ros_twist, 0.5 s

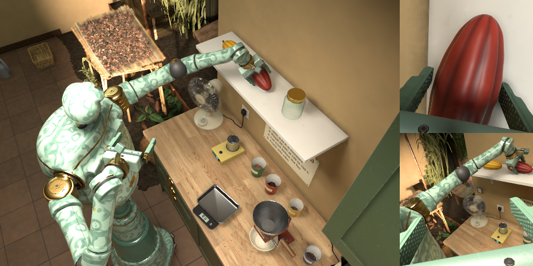R 286 -84 931, -1 98 -21, 100 1 3, 110. L 623 571 701, 52 28 -81, -66 -47 -59, 84. Camera 685 -661 1787, -18 60 -78, 97 26 -3

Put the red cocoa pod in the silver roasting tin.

right_twist: {linear: {x: 0.000, y: 0.000, z: 0.000}, angular: {x: 0.00, y: 0.00, z: 0.00}}
right_gripper: {position: 0.110}
left_twist: {linear: {x: -0.001, y: -0.002, z: -0.004}, angular: {x: 0.00, y: 0.00, z: 0.00}}
left_gripper: {position: 0.078}
